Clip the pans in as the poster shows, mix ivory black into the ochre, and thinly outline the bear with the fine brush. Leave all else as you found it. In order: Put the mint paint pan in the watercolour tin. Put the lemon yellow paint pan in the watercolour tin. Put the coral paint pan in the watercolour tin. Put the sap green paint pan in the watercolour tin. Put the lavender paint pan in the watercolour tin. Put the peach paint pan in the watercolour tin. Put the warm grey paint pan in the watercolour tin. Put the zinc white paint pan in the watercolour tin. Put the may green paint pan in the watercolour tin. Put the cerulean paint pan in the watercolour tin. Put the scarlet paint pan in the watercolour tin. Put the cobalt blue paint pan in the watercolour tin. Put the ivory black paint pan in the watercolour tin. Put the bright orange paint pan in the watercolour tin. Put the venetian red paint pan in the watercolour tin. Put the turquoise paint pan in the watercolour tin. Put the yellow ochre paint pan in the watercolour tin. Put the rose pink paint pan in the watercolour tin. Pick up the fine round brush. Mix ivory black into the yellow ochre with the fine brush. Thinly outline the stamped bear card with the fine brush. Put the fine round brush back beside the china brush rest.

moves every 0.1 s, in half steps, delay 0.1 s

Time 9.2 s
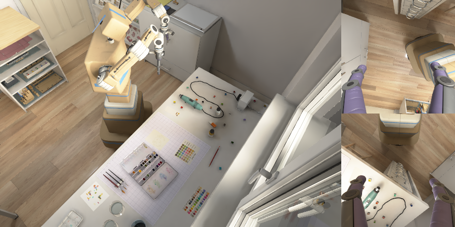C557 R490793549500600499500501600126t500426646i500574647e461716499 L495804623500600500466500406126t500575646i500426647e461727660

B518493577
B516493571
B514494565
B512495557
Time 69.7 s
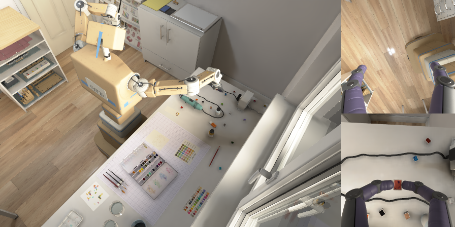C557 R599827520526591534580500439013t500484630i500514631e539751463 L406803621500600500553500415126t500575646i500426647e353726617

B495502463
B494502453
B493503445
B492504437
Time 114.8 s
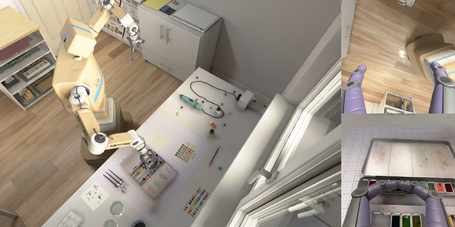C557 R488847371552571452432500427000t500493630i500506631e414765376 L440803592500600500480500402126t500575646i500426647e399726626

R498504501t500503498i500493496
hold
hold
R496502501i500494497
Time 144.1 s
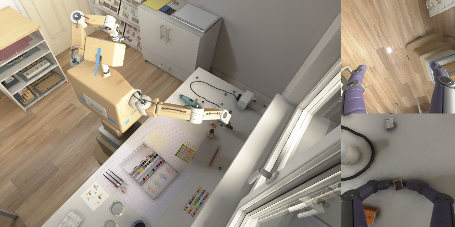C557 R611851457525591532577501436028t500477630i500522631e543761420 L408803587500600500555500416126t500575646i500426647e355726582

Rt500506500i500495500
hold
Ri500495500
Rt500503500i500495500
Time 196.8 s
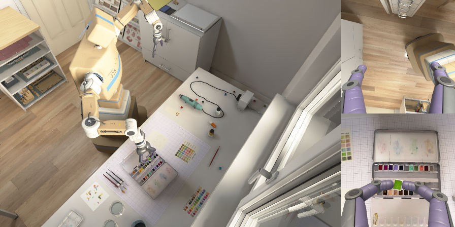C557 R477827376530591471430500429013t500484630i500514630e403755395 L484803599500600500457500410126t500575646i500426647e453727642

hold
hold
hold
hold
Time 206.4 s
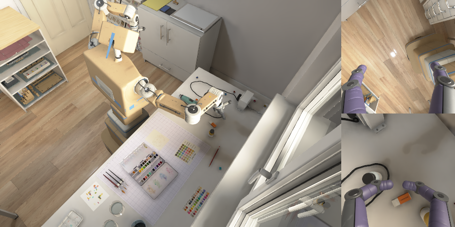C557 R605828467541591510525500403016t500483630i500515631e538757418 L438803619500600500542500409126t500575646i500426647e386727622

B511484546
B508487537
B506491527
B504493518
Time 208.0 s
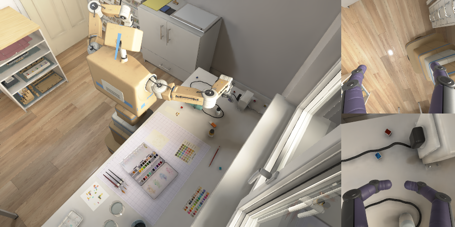C557 R618835508529592527568500427023t500480630i500519631e564758448 L429803618500600500555500416126t500575646i500426647e377727613

R503526557502460499500t500498500i500502500
R503530555504460499500e509494559
R503532551506462498500t500498500i500502500e506484562
R503526535505470496500e502492549
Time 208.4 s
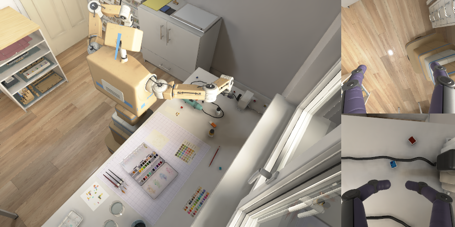C557 R619841518521592534584500446026t500478630i500521631e566758457 L429803618500600500555500416126t500575646i500426647e377726613

R499522520503480497500e501500534
R498512505e500504517
R498500501
hold
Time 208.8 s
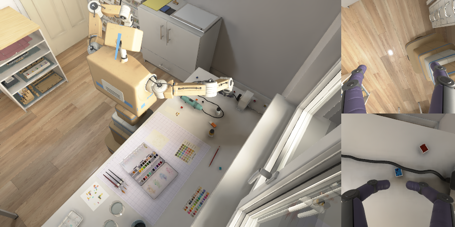C557 R620846522518591538590500457028t500477630i500522631e566756464 L429803618500600500555500416126t500575646i500426647e376727613

hold
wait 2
R496496501
R497496503
hold
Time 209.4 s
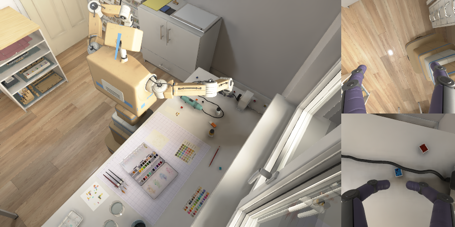C557 R620846523518591538590500456028t500477630i500522631e566757464 L429803618500600500555500416126t500575646i500426647e377726613

hold
hold
R497510497
R497524497500502500500
R497524499
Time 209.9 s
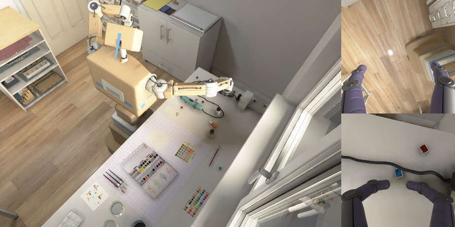C557 R620847523518591538590500456028t500477630i500522631e566757464 L429803618500600500555500416126t500575646i500426647e377726613

R499516503
R501506508
R503500514
R505498517i500501500
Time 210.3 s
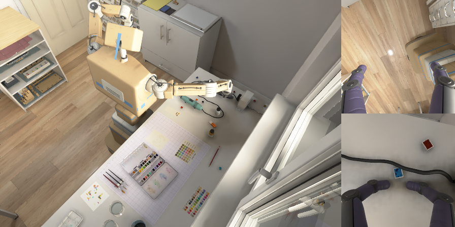C557 R620851523519591538590500456027t500477630i500521630e566760466 L429803618500600500555500416126t500575646i500426647e377726613

R505498517
R506498515
R506498515
Ri500501501
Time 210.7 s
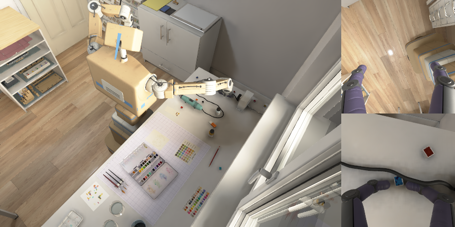C557 R622851527518591538590500456027t500478630i500522630e566761471 L429803618500600500555500416126t500575646i500426647e377726613

hold
hold
Rt500505501i500496501
Rt500505500
Ri500495500
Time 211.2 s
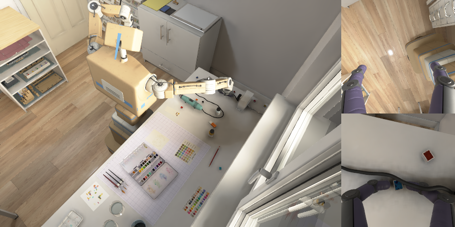C557 R622851528519591538590500456026t500478630i500521630e566762472 L429803618500600500555500416126t500575646i500426647e377726613

Rt500503500i500495500
R496498500i500495500
Rt500502500i500496500
Rt500503500i500496500
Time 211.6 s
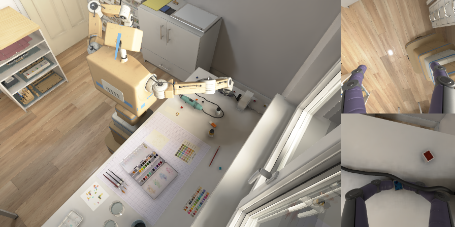C557 R622851528519591538590500456014t500484630i500515630e566762472 L429803618500600500555500416126t500575646i500426647e377726613

Rt500499500i500499500
hold
hold
R492496486t500501500i500498500
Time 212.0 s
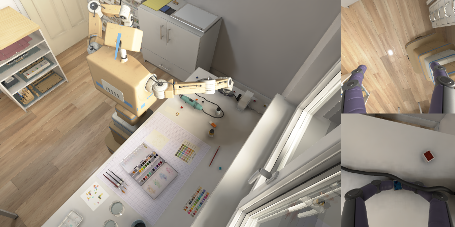C557 R622851528519591538590500456014t500483629i500514630e566762472 L429803618500600500555500416126t500575646i500426647e377726613

R486496475
R484494470
R485494474
R491494484
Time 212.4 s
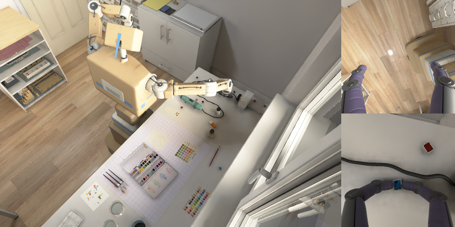C557 R620851524519591538589500455013t500484630i500514631e566760467 L429803618500600500555500416126t500575646i500426647e376726613

hold
hold
hold
R497484499
R497468499
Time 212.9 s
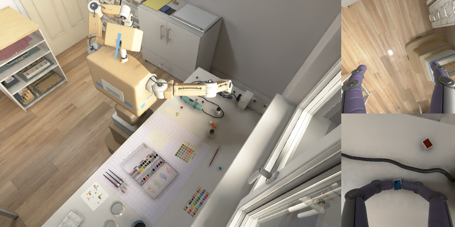C557 R620851523519591538590500456013t500484630i500514631e566760465 L429803618500600500555500416126t500575646i500426647e377726613

R496448500
R496434500
R497428499
R497430499
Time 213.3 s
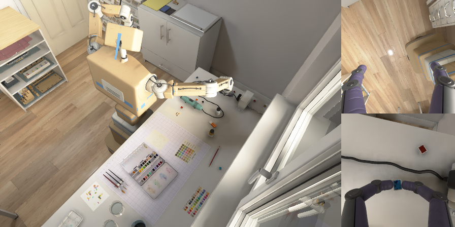C557 R620842522519591538590500455013t500484630i500514631e566755462 L429803618500600500555500416126t500575646i500426647e377726613

R498444501
R498458501
R497478499
hold
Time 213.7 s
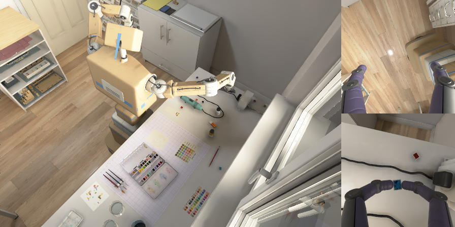C557 R620830523519591538590500456013t500484630i500514631e565749461 L429803618500600500555500416126t500575646i500426647e377726613

hold
hold
R496496500 B500500498
B498501492
B496503483
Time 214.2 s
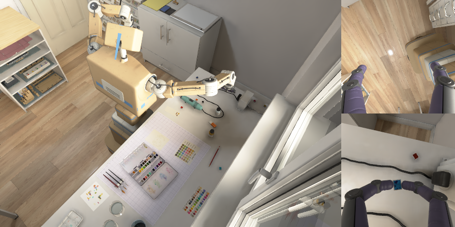C557 R620830522519591538590500455013t500484630i500514631e565749460 L430803618500600500555500416126t500575646i500426647e377726613

B495505474
B493507464
B491508454
B489509446
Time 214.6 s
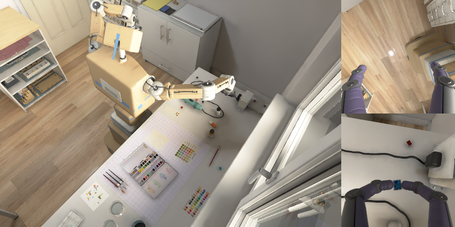C557 R618830509521591536586500449013t500484630i500514631e559749451 L435803618500600500549500413126t500575646i500426647e382726616

B488511439
B487513432
B486514427
B485514423
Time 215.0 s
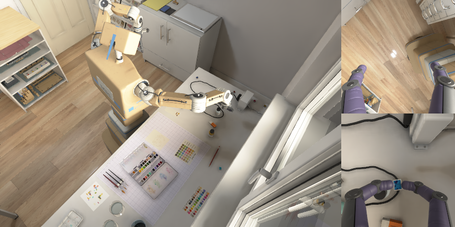C557 R610830476527591532576500435013t500484630i500514631e542749429 L449803614500600500533500406126t500575646i500426647e396726622

B484515417
B483516414
B483516414
B483516412
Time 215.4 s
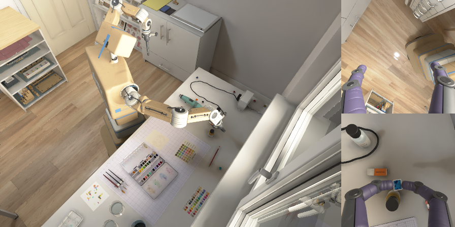C557 R591830435534591525560500420013t500484630i500514631e515749405 L465803607500600500511500401126t500575646i500426647e416726626

B483516413
R498496501 B484516415
B485515419
B485514423
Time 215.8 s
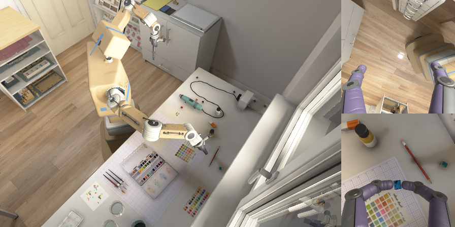C557 R561830397539591516538500408013t500484630i500514631e479749386 L481803594500600500486500401126t500575646i500426647e438726625

B485513427
B487512435
B489511442
B490510448
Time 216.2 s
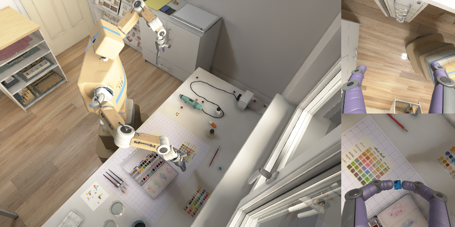C557 R528830371542591508518500402013t500484630i500514631e446749378 L491803581500600500466500406126t500575646i500426647e455726620

B491508456
B493506465
B495504475
B497503484
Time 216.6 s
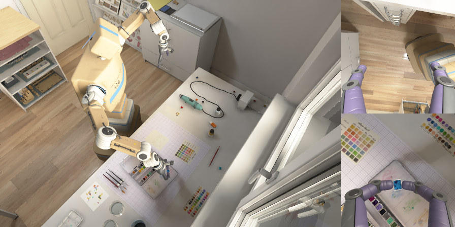C557 R506830359542591502505500400013t500484630i500514631e426749376 L496803572500600500454500411126t500575646i500426647e466726615

hold
hold
hold
hold
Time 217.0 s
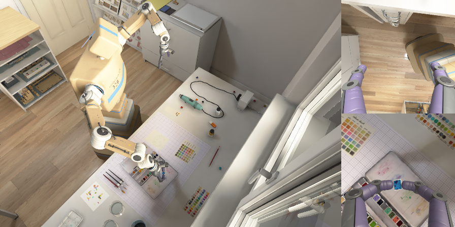C557 R501830357542591501502500400013t500484630i500514631e421749376 L497803570500600500452500413126t500575646i500426647e468726614

R490500506501510502500
R481504512501522504500
R475508514500530504500e486510493
R471510514500534504500
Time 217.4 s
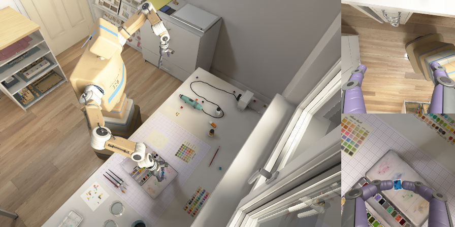C557 R500831358541591499495501400013t500484630i500514631e420749376 L497803570500600500452500413126t500575646i500426647e468726614

R469512514501536504500
R472510516501536504500
R472512516499536503500e494512496
R472512516499536503500e494514496
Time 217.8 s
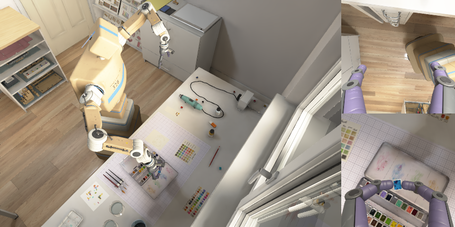C557 R494834360537592489470501404013t500484630i500514631e416751374 L497803570500600500452500412126t500575646i500426647e468727614

R469514514498536501500e499520496
R471512514498536501500e499516498
R472514516497536499500
R474514515497536499500
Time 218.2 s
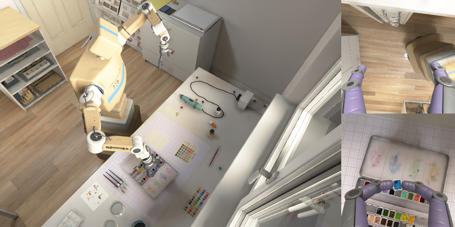C557 R488837362532592479447499415013t500484630i500514631e414754373 L497803570500600500452500412126t500575646i500426647e468726614

R474516515497536497500
R475518514499534496500
R481520512499528496500
R488518507497520499500
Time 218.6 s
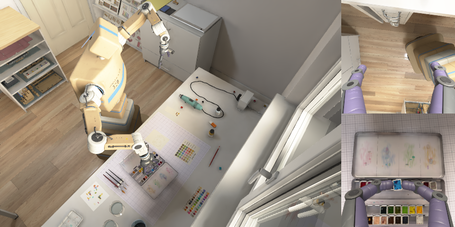C557 R483842365528591469426500433013t500484630i500514631e416757373 L497803570500600500452500412126t500575646i500426647e468726614

R495508504497510499500
hold
hold
hold
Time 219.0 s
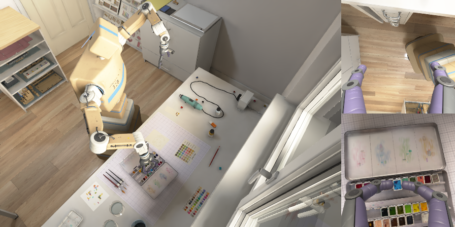C557 R482844365526590466422500438013t500484630i500514631e417757374 L497803570500600500452500412126t500575646i500426647e468726614

hold
R498498501
R496498500
hold
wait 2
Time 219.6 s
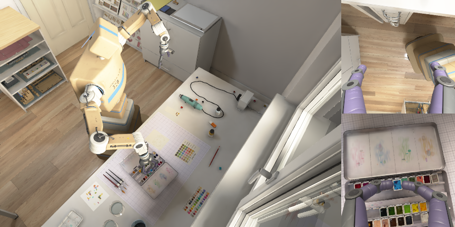C557 R481844365526590466422500438013t500484630i500514631e417757373 L497803570500600500452500412126t500575646i500426647e468726614

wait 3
R500504500
R500514500
R501514502
R499508503
R499502503
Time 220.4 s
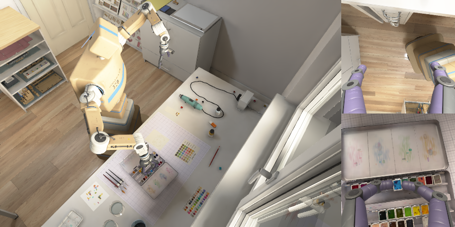C557 R482847365526591466422500438013t500484630i500514631e418758374 L497803570500600500452500412126t500575646i500426647e468726614

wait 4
Rt500501500i500499500
Rt500498500i500502500
Rt500497500i500503500
hold
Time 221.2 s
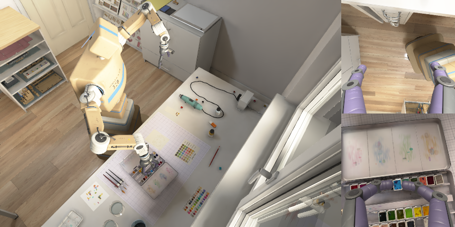C557 R482847365526591466422500438014t500483630i500514631e418759374 L497803570500600500452500412126t500575646i500426647e468726614

Rt500499500i500503500
Rt500501500
hold
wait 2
R498494501t500502499i500498499
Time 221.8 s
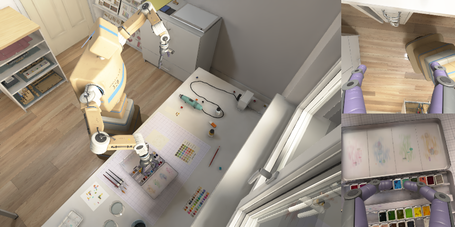C557 R482847365526591466422500438019t500482630i500518631e418759374 L497803570500600500452500412126t500575646i500426647e468726614

R498490501t500503499i500495498
Rt500505500i500495500
R497494503i500496501
Rt500503501i500497501
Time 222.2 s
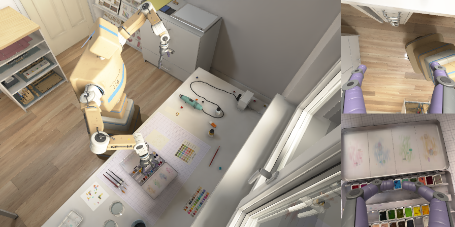C557 R482846365526590466422500438011t500486630i500514630e417758374 L497803570500600500452500412126t500575646i500426647e468726614

R499496503t500500499i500498499
Rt500502498i500494497
Rt500500499i500498499
Rt500502500i500496499
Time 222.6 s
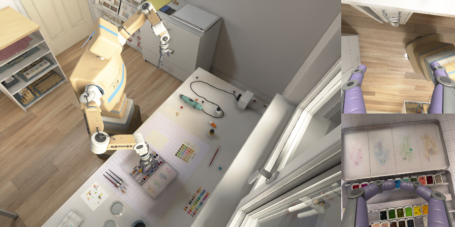C557 R482846365526590466422500438005t500488629i500509629e418758374 L497803570500600500452500412126t500575646i500426647e468726614

Rt500503502i500497502
Rt500504501
Rt500504501i500496501
Rt500504500i500497500
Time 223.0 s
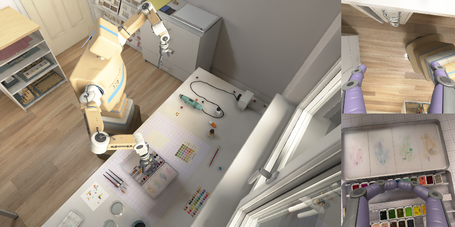C557 R482846365526591466422500438000t500491630i500507631e418758374 L497803570500600500452500412126t500575646i500426647e468726614

Rt500500499i500498499
R498500501t500502498i500496497
R498504501
R499506503i500496498
R499504503
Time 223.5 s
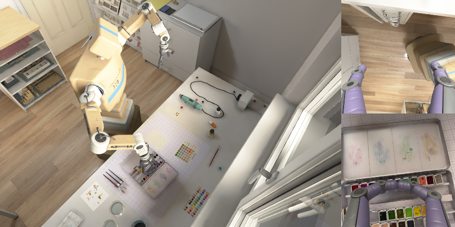C557 R482847365526591466422500438000t500492630i500505630e418758374 L497803570500600500452500412126t500575646i500426647e468726614

Rt500502499i500495498
Rt500504499i500493497
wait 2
R496488501t500503498i500495497
R496474501t500499500i500500499
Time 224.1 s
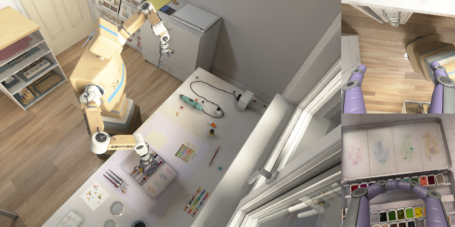C557 R482848365526590466422500438000t500493629i500505630e418759374 L497803570500600500452500412126t500575646i500426647e468726614

R498458501t500496500i500505500
R498452501t500495500i500507500
R498450501t500494500i500508500
R499454503
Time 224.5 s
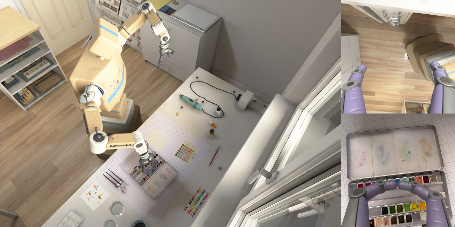C557 R482841365526590466422500438003t500489630i500509630e416756373 L497803570500600500452500412126t500575646i500426647e468726614

R499458503t500496500i500505500
R499466503
R498478501
hold
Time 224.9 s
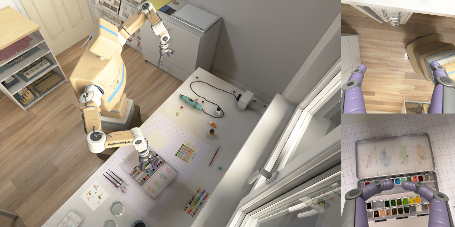C557 R482833365526590467422500438014t500484630i500515630e415754373 L497803570500600500452500412126t500575646i500426647e468726614

R498496501
hold
hold
B499501505
B498502515
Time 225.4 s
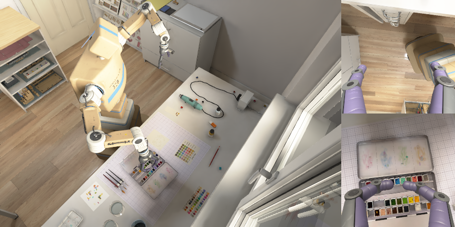C557 R482832365526590466422500438015t500484630i500516630e415753373 L497803570500600500452500412126t500575646i500426647e468726614

B497503528
B497504539
B495506549
R499496503 B494507559
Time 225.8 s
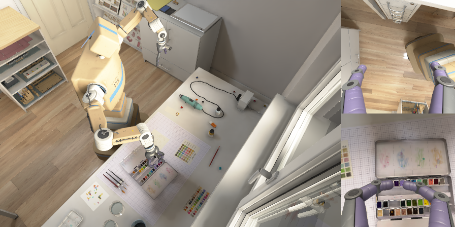C557 R493832375529590469427500431015t500484630i500516630e424753376 L491803580500600500460500409126t500575646i500426647e460726620

B493508567
B493508575
B492509580
B491509582
